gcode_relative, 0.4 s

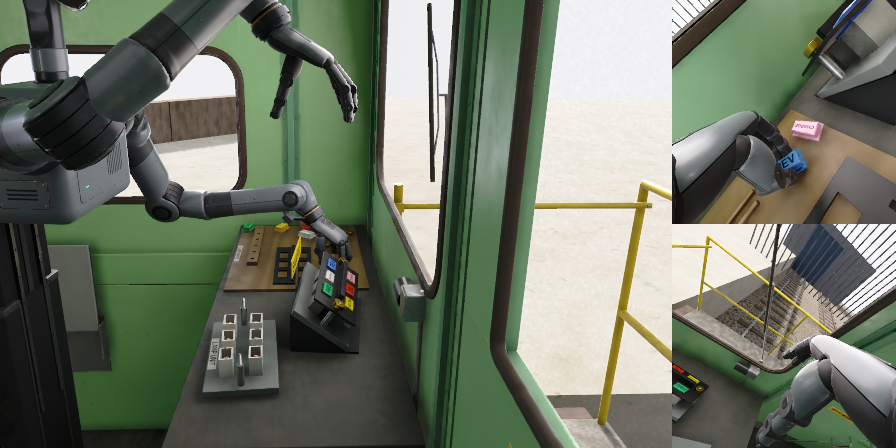R 561 -152 519, 0 0 -100, 100 0 0, 96, tips 17 -13 122, 29 106 123, 6 107 125, -18 107 121. L 564 364 33, 0 0 -100, -97 24 0, 18, tips 16 -28 124, 25 -62 125, 6 -63 125, -13 -41 65. Base. Camera 655 -1095 639, -5 95 -31, 100 6 1

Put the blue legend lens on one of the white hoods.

T2 G91 G1 X-2.6 Y-12.4 Z36.0 A0.0 B0.1 C0.5 S2.7
T2 M100 (index) 0.1 1.3 -0.7
T2 M100 (middle) 0.0 2.3 -1.1
T2 M100 (ring) -0.1 -0.6 -1.6
